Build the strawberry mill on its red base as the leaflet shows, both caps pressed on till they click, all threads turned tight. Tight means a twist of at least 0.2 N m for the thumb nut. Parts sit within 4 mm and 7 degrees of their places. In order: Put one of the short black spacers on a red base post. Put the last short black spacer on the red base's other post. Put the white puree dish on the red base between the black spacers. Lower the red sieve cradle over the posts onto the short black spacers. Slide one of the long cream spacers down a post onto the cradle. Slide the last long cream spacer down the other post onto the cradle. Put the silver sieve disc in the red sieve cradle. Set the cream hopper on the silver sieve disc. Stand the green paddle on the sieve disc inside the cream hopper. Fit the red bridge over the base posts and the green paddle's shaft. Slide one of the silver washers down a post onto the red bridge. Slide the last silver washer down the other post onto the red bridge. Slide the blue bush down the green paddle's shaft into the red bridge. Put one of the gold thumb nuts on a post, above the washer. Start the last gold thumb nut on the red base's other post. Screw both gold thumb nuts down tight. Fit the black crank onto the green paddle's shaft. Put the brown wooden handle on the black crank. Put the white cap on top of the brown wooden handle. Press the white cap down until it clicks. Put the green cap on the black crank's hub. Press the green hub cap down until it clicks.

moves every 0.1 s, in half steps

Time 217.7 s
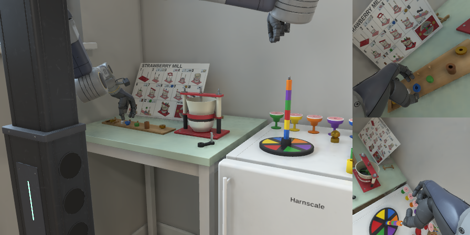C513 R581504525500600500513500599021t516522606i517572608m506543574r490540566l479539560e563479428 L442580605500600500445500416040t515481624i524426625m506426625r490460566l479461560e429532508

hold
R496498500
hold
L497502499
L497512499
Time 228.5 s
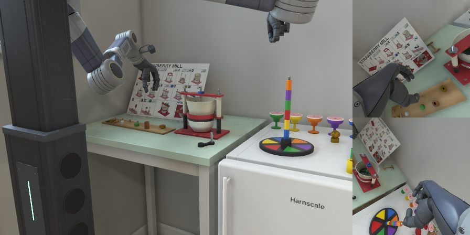C513 R581504525500600500513500599021t516522606i517572608m506543574r490540566l479539560e563479428 L470548597501600500445501416042t515482625i523425625m506425625r490460566l479461559e443525506

L411536541
L413534540
L413534540e491500536
L414536542
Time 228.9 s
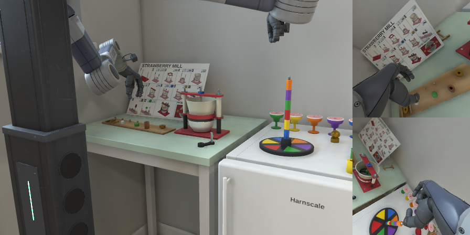C513 R581504525500600500513500599021t516522606i517572608m506543574r490540566l479539560e563479428 L451556606501600500445500416042t515482625i523425625m506425625r490460566l479461559e438527513

L414538542500500500500
L413540540
L416544539
L424548536
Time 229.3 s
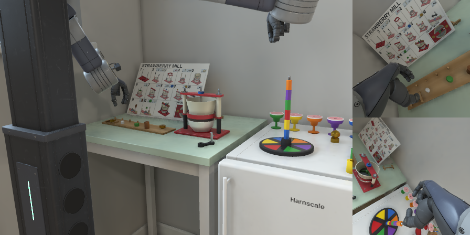C513 R581504526500600500513500599021t516522606i517572608m506543574r490540566l479539560e563479428 L430567616501600500445500417042t515482625i523425625m506425625r490460566l479461559e434527523

L433552532e485490543
L449550523
R497500499 L472544511
L490534502
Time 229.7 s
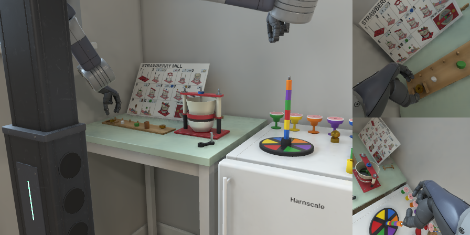C513 R581504526500600500513500599021t516522606i517572608m506543574r490540566l479539560e563479428 L421578621501600500445500417042t515482625i523425625m506425625r490460566l479461559e431525529

L497524499501500502500
L497512499
L499504498
hold
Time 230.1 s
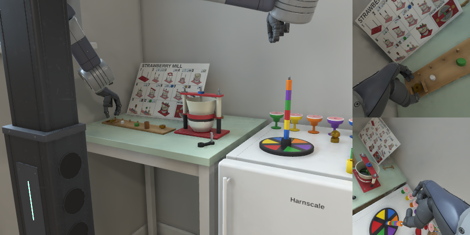C513 R581504526500600500513500599021t516522606i517572608m506543574r490540566l479539560e563479428 L421580621500600500445500417042t515482625i523425625m506425625r490460566l479461559e430526529

L497500499
hold
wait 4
L501500497
hold
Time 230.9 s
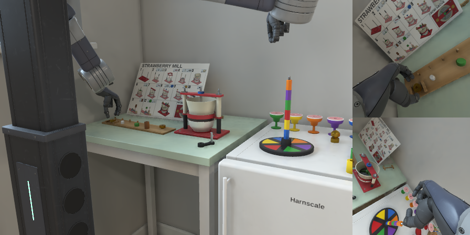C513 R581504526500600500513500599021t516522606i517572608m506543574r490540566l479539560e563479428 L422580621500600500445500417042t515482625i523425625m506425625r490460566l479461559e430526529

hold
hold
L498512496
L498524496499498498500
L498526496
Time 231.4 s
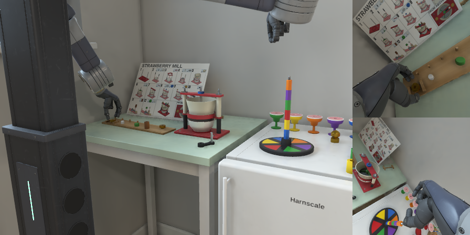C513 R581504526500600500513500599021t516522606i517572608m506543574r490540566l479539560e563479428 L422582620500600500445500416042t515482625i523425625m506425625r490460566l479461559e430526528

L499522498
L499512498
hold
hold
Lt500495500i500503500m500504500
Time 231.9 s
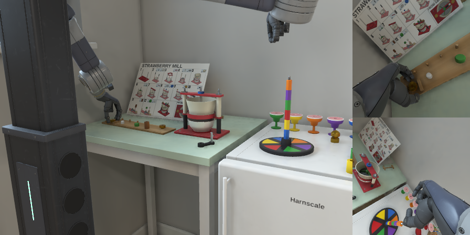C513 R581504526500600500513500599021t516522606i517572608m506543574r490540566l479539560e563479428 L422586620501600500446500416042t515482625i523425625m506425625r490460566l479461559e429527528

Lt500494500i500504500m500505500
Lt500494500i500504500m500505500
Lt500495500i500504500m500505500
Lt499495500i500504500m500505500
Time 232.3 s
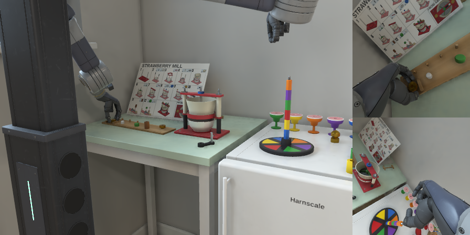C513 R581504526500600500513500599021t516522606i517572608m506543574r490540566l479539560e563479428 L422586620500600500446500416030t516475625i523430625m506431625r490460566l479461559e429527528

Lt499495500i500504500m500505500
Lt500495500i500504500m500505500
Lt500500499i500504500m500501500
Li500504500
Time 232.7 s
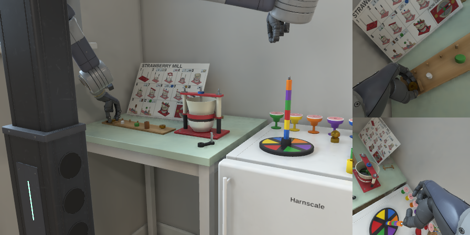C513 R581504526500600500513500599021t516522606i517572608m506543574r490540566l479539560e563479428 L422586620500600500446500416023t515472625i523435625m506435626r490460566l479461559e429527528

Li500504500m500500499
Li500505500
Lt500497499i500501499m500502499
Lt501491498i500502499m500505499r500500498l500500498
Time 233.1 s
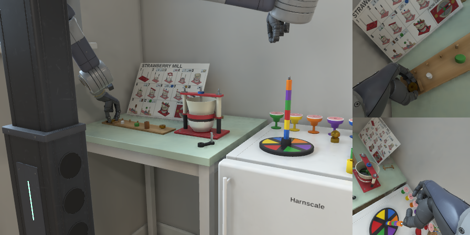C513 R581504526500600500513500599021t516522606i517572608m506543574r490540566l479539560e563479428 L422586620500600500446500416022t515474624i524438625m506435625r490460566l479461559e429527528

Lt501489498i500502499m500505499r500500497
L497498499t501488498i499504499m500506498l501500497
L497488499t501488497i499506498m499507497r500500497
L499476498t501487497m499508497r500500497l501500498
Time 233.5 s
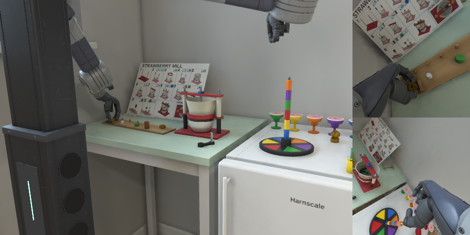C513 R581504526500600500513500599021t516522606i517572608m506543574r490540566l479539560e563479428 L422585620501600500446500416019t515471624i524438625m506435625r490460562l479461556e429527528

L506460493t501486496i499507498m499509497r500500497l500500498
L514448486m500509497r500500497l500500498e517498489
L532442467l500500498
L550440449t501485496r500499497l500499498
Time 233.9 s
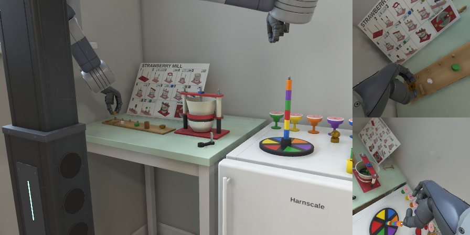C513 R581504526500600500513500599021t516522606i517572608m506543574r490540566l479539560e563479428 L426575617501600500446500416019t515471624i524439625m506436625r491460559l479461554e432527524

L561444438t501483495i499507498m500510496l500499498
L567450436t501481494i499508498m500511496
L570458434t501480493m500512495r499499499l500499499e496512439
L570462434i498508497e493508442
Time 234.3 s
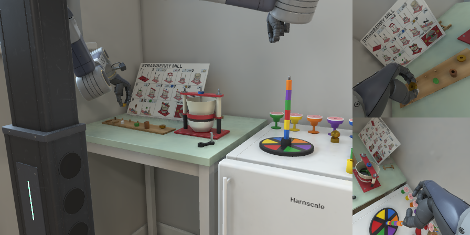C513 R581504525500600500513500599021t516522606i517572608m506543574r490540566l479539560e563479428 L441563603500600500446500416018t515471624i524440625m507436625r490459557l479459552e431531509

L572462433r499499499l500499499
L572464433
L575464436
L579462439m499512495r500498499
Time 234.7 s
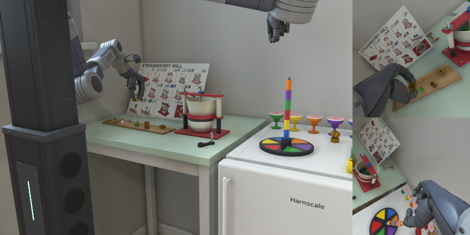C513 R581504525500600500513500599021t516522606i517572608m506543574r490540566l479539560e563479428 L455556590500600500446500416018t515470624i523440625m507436625r490458556l478458551e427533498

L580464443e522490476
L582464447
L583462450
L585462454
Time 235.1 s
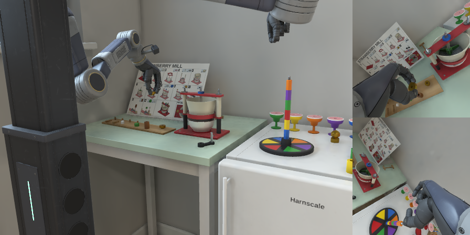C513 R581504525500600500513500599021t516522606i517572608m506543574r490540566l479539560e563479428 L474548578500600500446500416018t515470624i523439625m506436625r490457555l478458551e432530493

L587462460
L590462465t501483495i499507498m500511495e561464486
L593462468t500485496i499506499m500510496e564458487
L594464472t500487496i499505498m500509496e560458493
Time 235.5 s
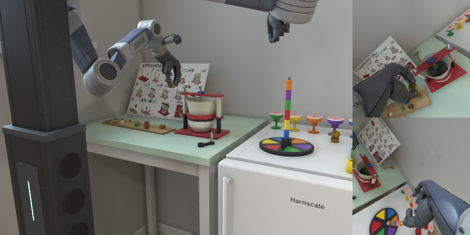C513 R581504525500600500513500599021t516522606i517572608m506543574r490540566l479539560e563479428 L497539568500600500446500416018t515471624i523439625m507436625r490457555l478458551e445523490

L594464476499500498500i499505498e558456500
L593464479t500486496e555452503
L593466479i499504499e552450506
L595470478e550450510
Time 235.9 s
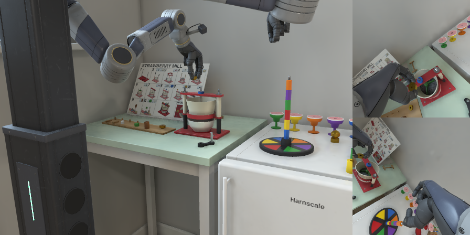C513 R581504526500600500513500599021t516522606i517572608m506543574r490540566l479539560e563479428 L519531563501600499446499416019t515471624i523439625m507436625r490457555l478458551e457513490

L594480481e545452514
L587490481t501485496i499505499e537456515
L563510485t501482495i499506498m499510496
L533528491t501480494i499507498m499511496
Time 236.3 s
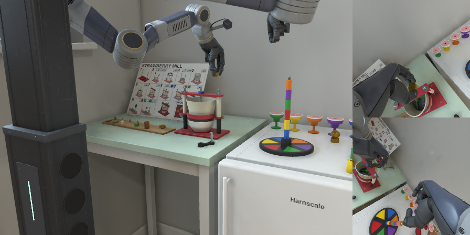C513 R581504525500600500513500599021t516522606i517572608m506543574r490540566l479539560e563479429 L538530560500600499446500416018t515471624i523439625m507436625r490457555l478458551e465504493

L511530495t501480493i499508497m499512495
L499520498t501483495i499506498m499511496
L496510500t501487496i499504498m500509496
Li499504499
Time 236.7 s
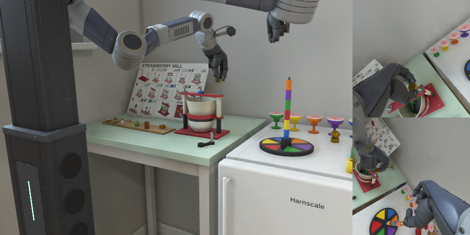C513 R581504526500600500513500599021t516522606i517572608m506543574r490540566l479539560e563479428 L540535559501600499446500416018t515471624i523439625m506436625r490457555l478458551e464505493

hold
Lt500486496
hold
hold
hold
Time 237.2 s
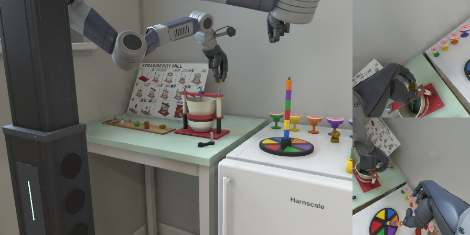C513 R581504525500600500513500599021t516522606i517572608m506543574r490540566l479539560e563479428 L540535559501600499446500416019t515471624i523439625m507436625r490457555l478458551e464505493

hold
L496498500
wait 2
L497510497502502499500
L496522495504502498500
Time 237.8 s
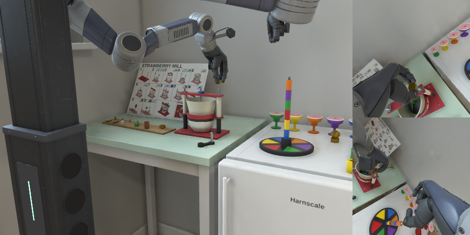C513 R581504525500600500513500599021t516522606i517572608m506543574r490540566l479539560e563479429 L540536559501600500445500416019t515471624i523439625m507436625r490457555l478458551e463506493

L497524497504500498500
L497522499
L497520499
L497516499
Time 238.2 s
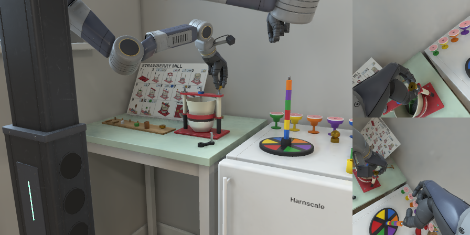C513 R581504525500600500513500599021t516522606i517572608m506543574r490540566l479539560e563479429 L540542559502600501445502416019t515471624i523439625m507436625r490457555l478458551e461509493

L497516499
L496516500
L495508498
hold
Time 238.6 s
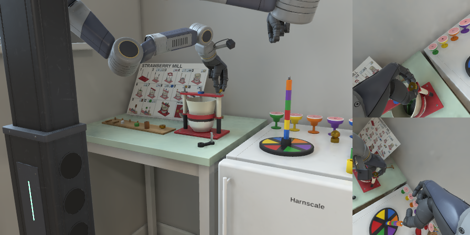C513 R581504526500600500513500599021t516522606i517572608m506543574r490540566l479539560e563479428 L540545559502600501445502416019t515471624i523439625m506436625r490457555l478458551e460510493

L495498498t500486496i499506498m499510496
Lt500484495m499511495
Lt500487496m499509496
Lt500496499i500502500m500503499
Lt500501500i500499500m501499500
Lt500502500i500498500m501498500
Lt500503500i500497500m500497500
Lt500504500i500496500m500496500
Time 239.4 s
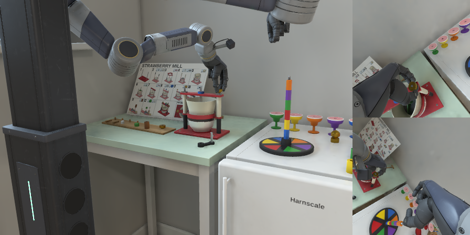C513 R581504525500600500513500599021t516522606i517572608m506543574r490540566l479539560e563479428 L540545559502600501445502416025t515473624i524435626m506432625r490457555l478458551e460510493

Lt500508500i500488500m500491500r500502504l500501504
Lm500493500r500501503l500501503
Li500493500m500496500r500502506l501502506
Ll500501503
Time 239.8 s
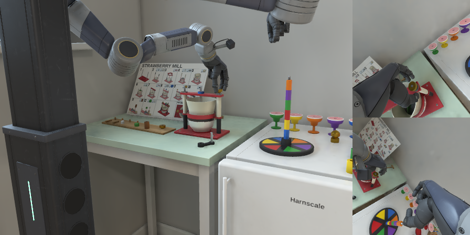C513 R581504526500600500513500599021t516522606i517572608m506543574r490540566l479539560e563479429 L540545559502600501445502416041t515480624i524425626m506425625r490459561l478460556e460510493

Ll500500503
Lr500500502l500500502
L497492499r500500502
L496470500r500500502
L488446503r500500502l501500501
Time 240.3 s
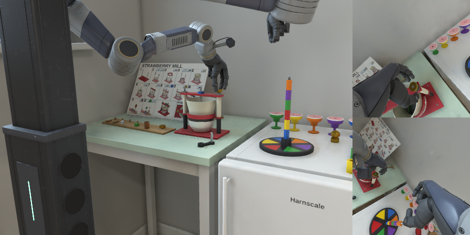C513 R581504526500600500513500599021t516522606i517572608m506543574r490540566l479539560e563479429 L540542559502600501445502416041t515481624i524425626m507425625r490459564l478461558e461509493

L459444517r500500502e506492493
L427454532e495506493
L408472540499500503500l500500501e485518500
L401488543e479524507
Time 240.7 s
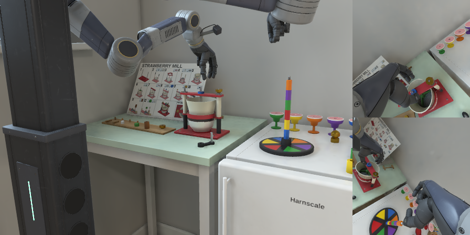C513 R581504525500600500513500599021t516522606i517572608m506543574r490540566l479539560e563479429 L530532564502600501445502416041t515481624i524425626m507425625r490459566l479461559e460510492

L400498546e476526510
L404502544e477526514
L405510542e476526514
L405522541e472528516
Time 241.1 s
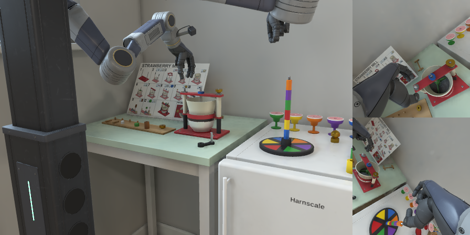C513 R581504526500600500513500599021t516522606i517572608m506543574r490540566l479539560e563479429 L508532574501600501445501416041t515481624i524425626m507425625r490459566l478461560e454517494

L412538538498500501500e467530516
L419554535e462532513
L432572530e454534508
L446586522e450534504
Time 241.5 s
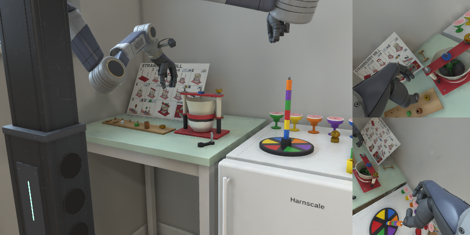C513 R581504526500600500513500599021t516522606i517572608m506543574r490540566l479539560e563479428 L488545583500600500445500416041t515481624i524425626m506425625r490459566l478461560e445524497

L461594516e450530499
L473598509e454524498
L484596504500500500500
L492588501
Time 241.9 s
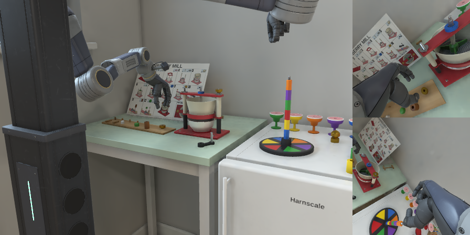C513 R581504525500600500513500599021t516522606i517572608m506543574r490540566l479539560e563479428 L482564586500600500445500416041t515481624i524425626m506425625r490459566l478461560e434530496

L496572500
L497552499
L497532499
L497518499
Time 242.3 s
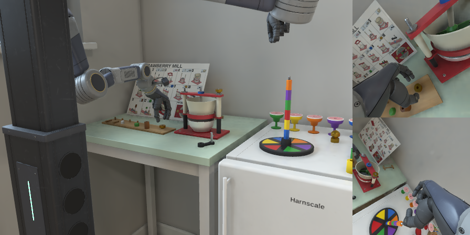C513 R581504526500600500513500599021t516522606i517572608m506543574r490540566l479539560e563479428 L482579586500600500445500416041t515481624i524425626m507425625r490459566l478461560e430532496

L497508499
L497502499
hold
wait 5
L499500498
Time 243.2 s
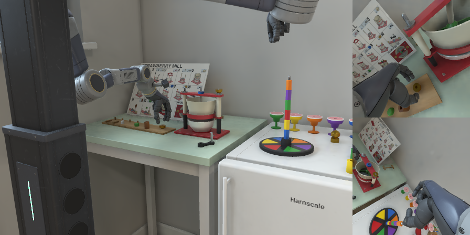C513 R581504525500600500513500599021t516522606i517572608m506543574r490540566l479539560e563479428 L482580586500600500445500416041t515481624i524425626m506425625r490459566l478461560e429532496

hold
hold
hold
L497510499
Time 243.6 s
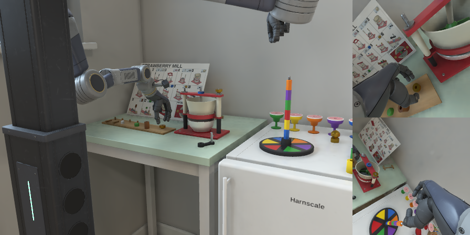C513 R581504525500600500513500599021t516522606i517572608m506543574r490540566l479539560e563479428 L482581586500600500445500416041t515481624i524425626m506425625r490459566l478461560e430532496

L497522499
L497524499
L498520501
L496512500
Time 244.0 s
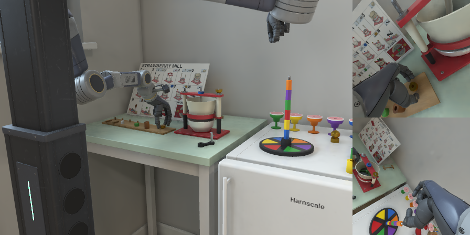C513 R581504526500600500513500599021t516522606i517572608m506543574r490540566l479539560e563479428 L482586586500600500445500416041t515481624i524425626m506425625r490459566l478461560e429532497

hold
hold
hold
Lt500497501i500505500m500504500
Lt500496500i500506500m500505500
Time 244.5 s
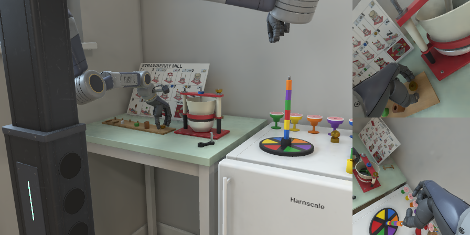C513 R581504525500600500513500599021t516522606i517572608m506543574r490540566l479539560e563479428 L482586586500600500445500416040t515480624i524426626m506426625r490459566l478461560e429532497

Lt500496500i500506500m500505500
Lt500495500i500506500m500505500
Li500506500m500505500
Lt500496500i500506500m500505500
